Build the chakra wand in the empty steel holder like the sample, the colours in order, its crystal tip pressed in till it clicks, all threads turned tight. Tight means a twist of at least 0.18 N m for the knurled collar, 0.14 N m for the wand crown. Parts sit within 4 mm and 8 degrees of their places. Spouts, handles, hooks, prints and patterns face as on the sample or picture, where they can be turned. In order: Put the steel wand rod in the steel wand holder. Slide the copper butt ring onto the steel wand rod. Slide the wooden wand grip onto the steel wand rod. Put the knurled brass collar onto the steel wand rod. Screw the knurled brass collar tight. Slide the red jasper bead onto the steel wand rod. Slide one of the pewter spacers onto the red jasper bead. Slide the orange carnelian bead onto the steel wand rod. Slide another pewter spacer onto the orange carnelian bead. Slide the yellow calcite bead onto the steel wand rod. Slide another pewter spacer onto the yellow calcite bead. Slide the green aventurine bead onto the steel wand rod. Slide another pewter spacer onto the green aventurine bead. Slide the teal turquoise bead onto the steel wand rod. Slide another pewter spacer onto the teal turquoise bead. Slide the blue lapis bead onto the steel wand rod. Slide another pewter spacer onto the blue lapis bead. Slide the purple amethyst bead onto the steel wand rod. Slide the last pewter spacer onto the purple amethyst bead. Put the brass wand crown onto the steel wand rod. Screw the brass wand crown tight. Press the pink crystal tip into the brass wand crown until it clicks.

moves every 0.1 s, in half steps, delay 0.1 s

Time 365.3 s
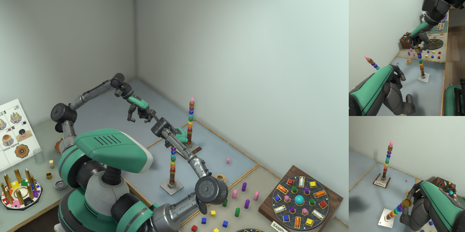C540 R509804558490598517585500552010t518529607i518563608m507545563r490543556l478542551e540770466 L469800589499595469400501503024t516481606i517426607m506457574r490460566l479461559e379805604

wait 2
Rt501513494i503486492
Rt500505498i501495498
Rt500499500i499500500
Rt499498500i499501500
Rt499497501i499502500
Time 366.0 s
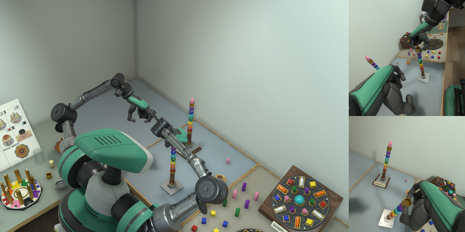C540 R509804558490598517585500552011t518529607i518564608m507545563r490543556l478542551e540770466 L469800589499595469400501503024t516481606i517426607m506457574r490460566l479461559e379805604

Rt500497501i500503500
Rt499494501i499507500m500499502r500499501l500499501
Rt500496499m500499505r500499502l500500503
Ri500504499m500498507r500498506l500499504
Rt500500499i500501499m500499507r500499504l501498506
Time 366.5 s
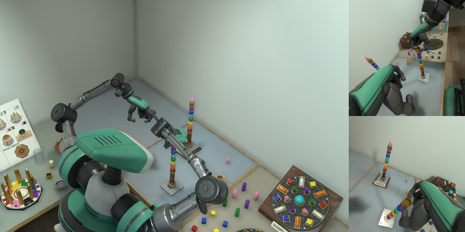C540 R509805558490598516585500553019t517523608i517570609m507544565r490543557l478541552e540770466 L469800589499595469400501503024t516481606i517426607m506457574r490460566l479461559e379805604

Rm499500506r500498506
Rr500499505l500500502
Rl500500502
Rm500500501
Rr500500501
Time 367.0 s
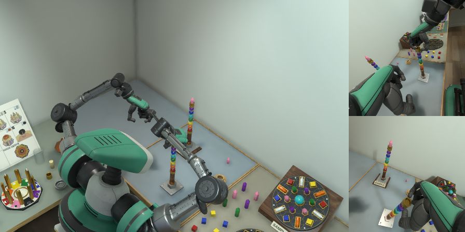C540 R509805558490598516585500553020t517523607i517571608m506544573r490540565l478540558e540770466 L469800589499595469400501503024t516481606i517426607m506457574r490460566l479461559e379805604

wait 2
R500498500500488500500
R500498500500472500500
R500500500500450500500
R501500501500430500500
R501500501501418501500e535556476
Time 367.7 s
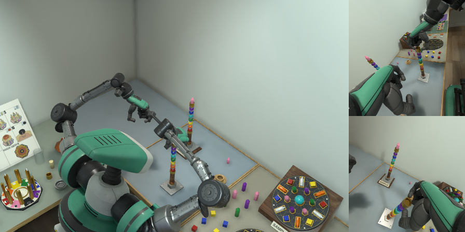C540 R509805558486598513569500573019t517523607i517571608m506543574r490540566l478540559e545777462 L469800589500595469400501503024t516481606i517426607m506457574r490460566l479461559e379805604

R503500503501412501500
R501500501501408501500
R501500504501408501500e520548514
R501498504501412501500
R500498503501420501500
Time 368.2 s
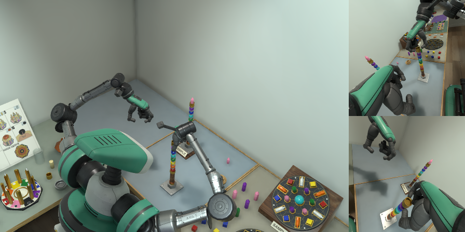C540 R509805558481598499496501600019t517523607i517571608m506543574r490540566l478540559e552790463 L469800589499595469400501503024t516481606i517426607m506457574r490460566l479461559e379805604

R499500501501438501500
R499500501500460500500
R499500499501480499500
hold
R500500500500498500500
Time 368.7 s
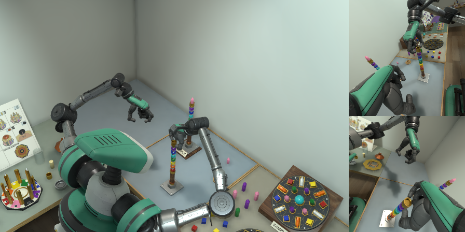C540 R509805558483598492457500590019t517523607i517571608m506543574r490540566l478540559e552795469 L469800589499595469400501503024t516481606i517426607m506457574r490460566l479461559e379805604

hold
R500500500
Rt500503500i500497500
Rt500505500i500495500
R501498499
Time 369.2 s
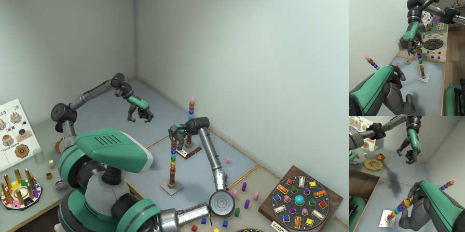C540 R509805558483598492456500590018t517524607i517570608m506543574r490540566l478540559e552795470 L469800589499595469400501503024t516481606i517426607m506457574r490460566l479461559e379805604

R501498499i500495500
Rt500502500i500495500
Ri501495500
Rt500502500i500499500
Rt501504498i501494497m500500499r500500499
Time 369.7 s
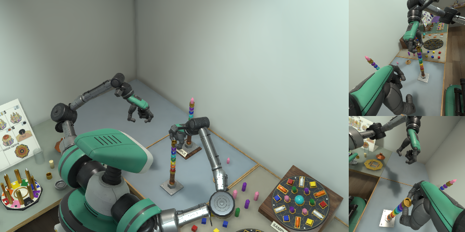C540 R509805558483598492456500590011t517528607i518564608m506543574r490540566l478540559e552795469 L469800589499595469400501503024t516481606i517426607m506457574r490460566l479461559e379805604

Rt501511495i502489494m500500497r500500497l501500498
Rt502516492i504483490
Ri503484491m500500497r500500497l501501497
Rt501517492i502482490m500500497r500500497
Rt502517492m500500497l500500498
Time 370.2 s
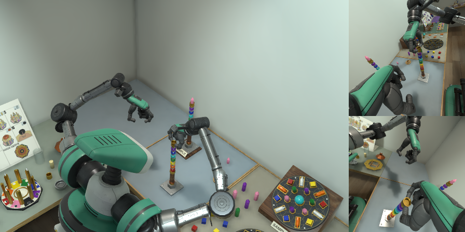C540 R509805558483598492456500590009t518529606i521563608m506543571r490540563l479540557e552795469 L469800589499595469400501503024t516481606i517426607m506457574r490460566l479461559e379805604

Rm500500497r500500497l500500498
Rm500500497l500500498
hold
Rm500500497r500501497l500501498
hold
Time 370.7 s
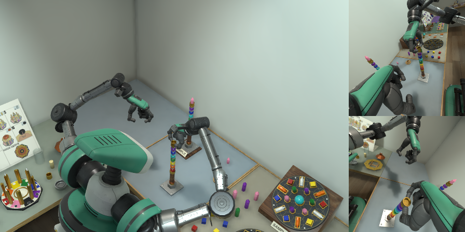C540 R509804558483598492457500590009t519530607i521563609m506543565r490540559l479541553e552794469 L469800589499595469400501503024t516481606i517426607m506457574r490460566l479461559e379805604

R499500499500502500500
R499500499500514500500m500501499r499501499l500501498
R500502500500526500500
R499502499500532500500e498484473
R500502497500534500500m500501499r500502499
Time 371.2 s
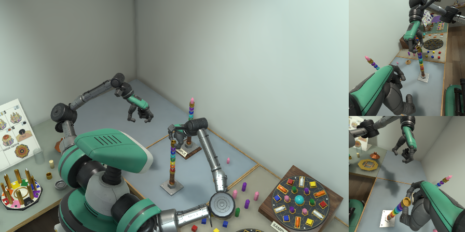C540 R509804558482598494471500596009t518530607i521563609m506544563r490542557l478542551e552793466 L469800589499595469400501503024t516481606i517426607m506457574r490460566l479461559e379805604

R501502499500534500500
R500502500500534500500
R499502499500534500500
R499502499500534500500
R500502497500534500500
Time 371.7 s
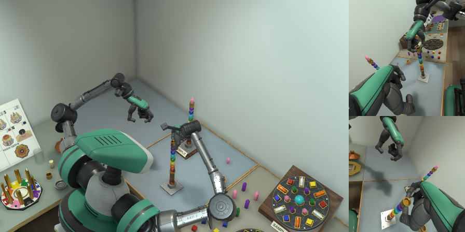C540 R509804558481598500498500600009t518530607i521563609m506545562r490543556l478542551e552790462 L469800589500595469400501503024t516481606i517426607m506457574r490460566l479461559e379805604

R501502499499534499500
R500502500499536499500e490474490
R499502499500536500500
R497502497500534500500t503517492i500481489
R499502499500534500500
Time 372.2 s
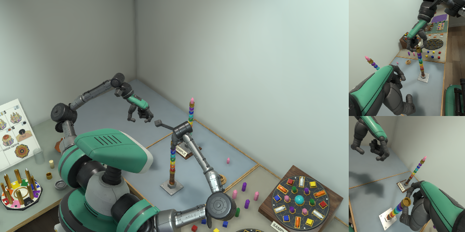C540 R509804558481598506531500595009t518530607i521563609m506545562r490543556l478542551e549783459 L469800589500595469400501503024t516481606i517426607m506457574r490460566l479461559e379805604

R500502500499534499500
R500502500499534499500
R499502499499534499500
R499502499500534500500
R499502499500534500500e483472509
